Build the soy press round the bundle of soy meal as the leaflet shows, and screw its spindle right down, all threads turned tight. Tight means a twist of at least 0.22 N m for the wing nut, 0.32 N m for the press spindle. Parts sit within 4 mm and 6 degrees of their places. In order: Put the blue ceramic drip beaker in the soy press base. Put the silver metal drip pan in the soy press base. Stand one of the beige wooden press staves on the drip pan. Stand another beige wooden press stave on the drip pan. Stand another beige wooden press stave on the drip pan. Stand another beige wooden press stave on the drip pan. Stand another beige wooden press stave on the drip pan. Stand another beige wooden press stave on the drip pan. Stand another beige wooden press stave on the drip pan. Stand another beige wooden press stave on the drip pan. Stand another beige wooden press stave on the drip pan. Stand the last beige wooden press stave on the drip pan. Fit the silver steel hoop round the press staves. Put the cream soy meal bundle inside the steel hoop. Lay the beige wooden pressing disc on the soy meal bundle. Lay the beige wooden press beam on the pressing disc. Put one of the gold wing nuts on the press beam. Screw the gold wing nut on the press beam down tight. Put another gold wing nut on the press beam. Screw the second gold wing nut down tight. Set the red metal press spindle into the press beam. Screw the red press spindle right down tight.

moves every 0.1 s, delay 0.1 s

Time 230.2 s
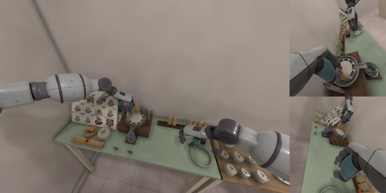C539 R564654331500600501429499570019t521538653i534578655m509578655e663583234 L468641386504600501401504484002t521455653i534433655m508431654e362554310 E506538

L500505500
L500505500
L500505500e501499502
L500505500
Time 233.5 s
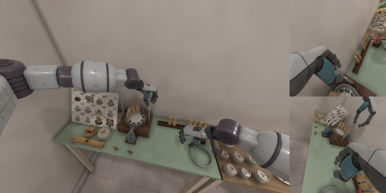C539 R564653331500600501429499570019t521538653i534578655m509578655e663583233 L512622386502600501429502429024t521464653i534420654m509420654e386545328 E506538

L569510501501473501500e574516529
L566517500500474501500e578516525
L561522500501476500500e578519518
L542534500501483500500e558525509
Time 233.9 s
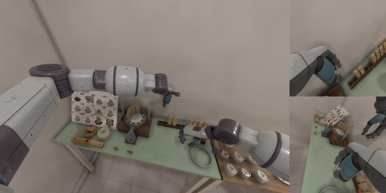C539 R564654331500600501429499570019t521538653i534578655m509578655e663583233 L537625386501600501457501410024t521464653i534420654m509420654e416553340 E506538

L522539500501491501500e533525502
L506545500e515526499
L500545499501499500500e507526497
L499538500e503521497
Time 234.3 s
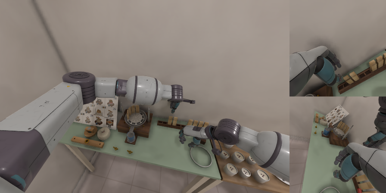C539 R564654331500600501429499570019t521538653i534578655m509578655e663583233 L552642386500600501476501403024t521464653i534420654m509420654e433563342 E506538

L500529499
L500518500
hold
hold
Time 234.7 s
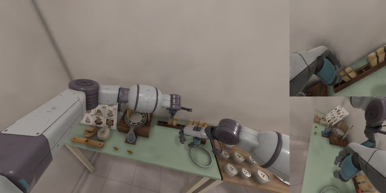C539 R564653331500600501429499570019t521538653i534578655m509578655e663583233 L552654386501600501477502403024t521464653i534420654m509420654e434570341 E506538

hold
hold
hold
L500508500
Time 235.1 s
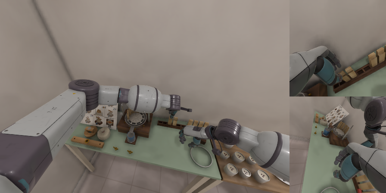C539 R564653331500600501429499570019t521538653i534578655m509578655e663583233 L552654386501600502477502403024t521464653i534420654m509420654e434570341 E506538

L500515500t500498500i500501500m500501500
L500519500t500495500i500504500m500504500
L500516501t500495500e503507498
L500510501501500500500t500495500i500505500m500504500
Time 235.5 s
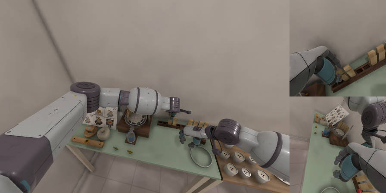C539 R564654331500600501429499570019t521538653i534578655m509578655e663583233 L552658386501600502477502403022t521463653i534420654m509420654e435573340 E506538

L500503500t500496500i500505500m500505500
Lt500496500i500505500
Lt500496500i499505500m500505500
Lt500496500i499505500m500505500
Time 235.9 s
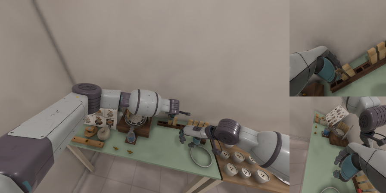C539 R564654331500600501429499570019t521538653i534578655m509578655e663583233 L552662386501600502477503403009t521456653i534427655m509427654e435575340 E506538

Lt500501500i500505500m500505500
Lt500496498i500502499m500501499
Lt501487496i499504498m499503498
L500499500t502478493i498506497m499506496
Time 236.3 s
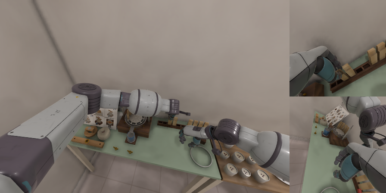C539 R564654331500600501429499570019t521538653i534578655m509578655e663583233 L552662386501600503477503403005t521457654i534431655m509431655e435574340 E506538

L500491500t502479493i498508497m499508496
L500480500i498510496m499510495
L499465500i498511496e494479504
L498453500e492471505
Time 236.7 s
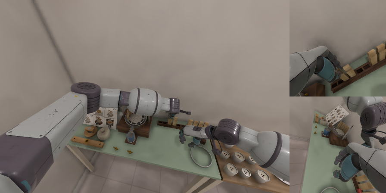C539 R564654331500600501429499570019t521538653i534578655m509578655e663583233 L552659386501600502477503403003t521453653i533430655m509430654e434573340 E506538

L496442499500501500500e489466505
L493437498499502500500e485464503
L487434499499503500500e479463501
L482435498500504500500e474463499
